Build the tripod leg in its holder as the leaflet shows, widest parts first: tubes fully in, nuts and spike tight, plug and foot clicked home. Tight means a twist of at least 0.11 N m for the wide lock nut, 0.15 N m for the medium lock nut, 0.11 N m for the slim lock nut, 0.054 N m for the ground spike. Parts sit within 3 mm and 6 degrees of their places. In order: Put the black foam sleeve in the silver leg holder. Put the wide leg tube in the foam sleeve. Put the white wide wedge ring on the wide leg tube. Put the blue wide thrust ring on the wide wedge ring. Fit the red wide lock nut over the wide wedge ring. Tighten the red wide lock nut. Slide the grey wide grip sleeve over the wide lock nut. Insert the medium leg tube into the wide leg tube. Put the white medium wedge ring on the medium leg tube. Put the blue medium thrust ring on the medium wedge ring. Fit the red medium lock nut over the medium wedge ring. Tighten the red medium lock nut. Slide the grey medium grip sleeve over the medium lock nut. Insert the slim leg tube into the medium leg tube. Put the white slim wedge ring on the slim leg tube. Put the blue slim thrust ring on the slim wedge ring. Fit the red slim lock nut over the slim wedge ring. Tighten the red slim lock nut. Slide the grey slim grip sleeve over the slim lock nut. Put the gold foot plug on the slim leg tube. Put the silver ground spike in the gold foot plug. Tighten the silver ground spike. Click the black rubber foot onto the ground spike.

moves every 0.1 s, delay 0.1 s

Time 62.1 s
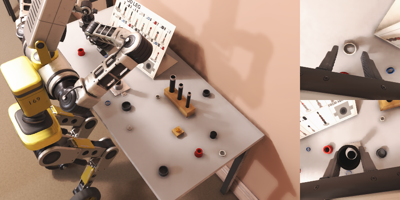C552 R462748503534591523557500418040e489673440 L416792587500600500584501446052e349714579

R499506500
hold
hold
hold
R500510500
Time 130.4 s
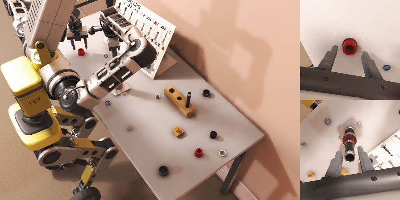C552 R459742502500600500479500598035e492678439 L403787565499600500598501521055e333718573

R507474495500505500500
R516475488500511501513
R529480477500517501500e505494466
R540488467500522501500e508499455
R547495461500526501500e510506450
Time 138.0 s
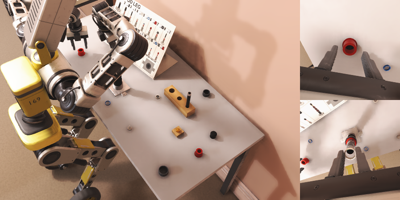C552 R460734503513599507546500411025e485667435 L403787565499600500598501521055e333718573

hold
hold
hold
R499502499505500490500
R499503499509500482500
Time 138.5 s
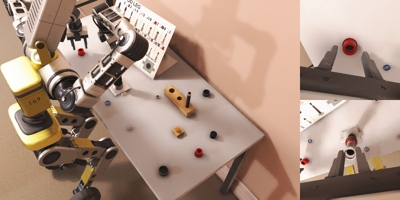C552 R460735503515599508546500411025e485668436 L403787565499600500598501521055e333718573

R499503499507500485500
R500504500503500494500
R502503500
R502502500499500502500
R502502501495500510500
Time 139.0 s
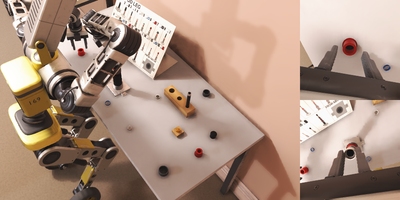C552 R460737502531594516546500411025e480662436 L403787565499600500598501521055e333718573

R501502501491500517500
R500502500493500514500
R499502499
R498501500500500501500
hold
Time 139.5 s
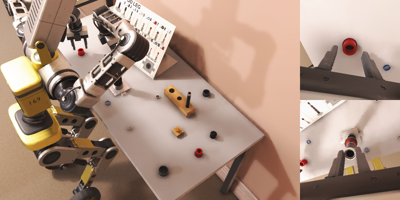C552 R460738502513599507546500411025e486668436 L403787565499600500598501521055e333718573

R500500500
hold
R500502500
R500512500
R500524500
R500529500e502506509
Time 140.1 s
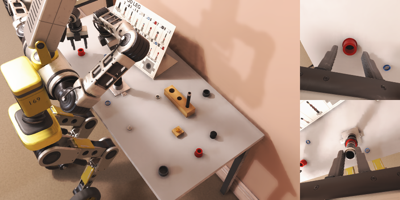C552 R460741503513599507546500411025e486669437 L403787565499600500598501521055e333718573

R500526500
R500516499
R500506500500500500514
R500501500
hold
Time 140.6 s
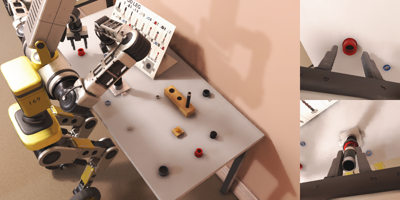C552 R460750503513599507546500411039e487672440 L403787565499600500598501521055e333717573

hold
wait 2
R500497500
R500487500
R500475500
R500466500
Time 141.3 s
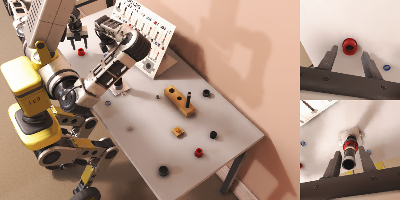C552 R460748502513599507546500411039e487671439 L403787565499600500598501521055e333717573

R500463499
R498468494
R494478488499500501508
R490495479499500502500
R487512471499500502500
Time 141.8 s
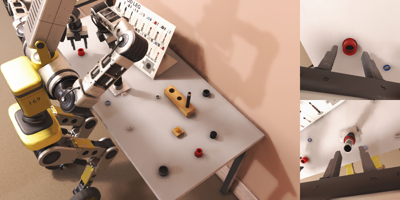C552 R459732500513599507546500411042e485666433 L403787565499600500598501521055e333717573

R486531468498500502500
R486545469498500503500e507507494
R487553473498500504500
R489556477498500504500
R491559482498500504500
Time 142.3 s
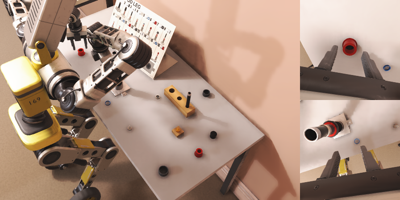C552 R452749484508600504546500411047e489669429 L403787565499600500598501521055e333718573

R493559486498500504500
R495560489498500503500
R496559492499500503500
R497550495e505529527
R499538498500500501500e502524521
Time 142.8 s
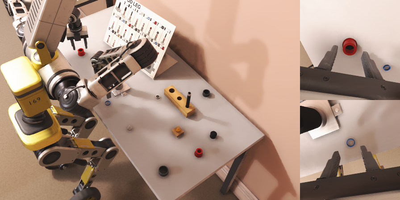C552 R448782477501600500546500411047e494683443 L403787565499600500598501521055e333718573

R500521500
R500508500
R500501500500500500500
hold
hold
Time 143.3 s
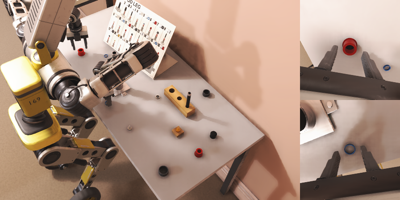C552 R448793476500600500546500411047e495690449 L403787565499600500598501521055e333718573

hold
R500507500
R500513500
R500510500
R500504501500500500460
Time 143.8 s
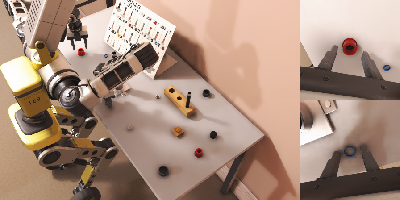C552 R448796476500600500546500411047e495693450 L403787565499600500598501521055e333718573

R500501500500500500460
R500501500500500500460
R500500500500500500490
R500500500500500500490
R500500500500500500490
R500498500
R500485500
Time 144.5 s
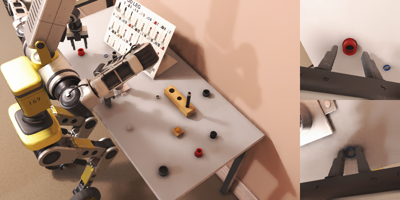C552 R448797476500600500546500411025e495694450 L403787565499600500598501521055e333718573

R500469501
R501454503e495466477
R502445504e494464470
R503442507e495469467
R504442510
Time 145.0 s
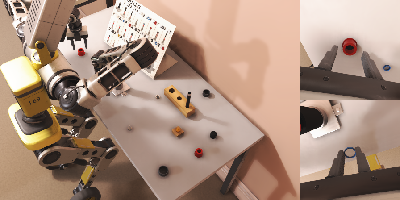C552 R448778477500600500546500411025e493681441 L403787565499600500598501521055e333717573

R506442513
R507443516
R509445519
R510447523
R513451528
